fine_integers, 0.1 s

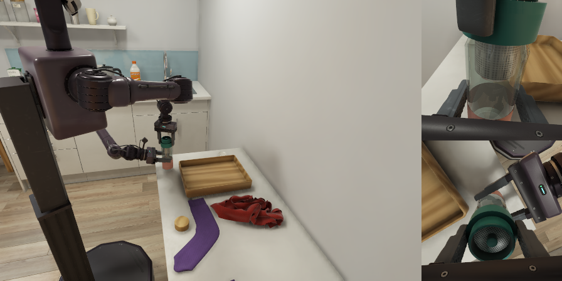R 464 25 174, 0 0 -100, -58 81 0, 64. L 467 23 76, 85 -46 -25, -47 -88 0, 61. Base. Camera -145 -933 794, 62 63 -47, 73 -69 5
46395,2482,17438,-9625,29863,38,6405,46734,2280,7632,21979,-5564,17111,6123,0,0,0

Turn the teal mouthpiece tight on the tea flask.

46337,2478,17463,-7006,30677,70,5424,46773,2321,7643,22101,-5360,17190,5153,0,3,1
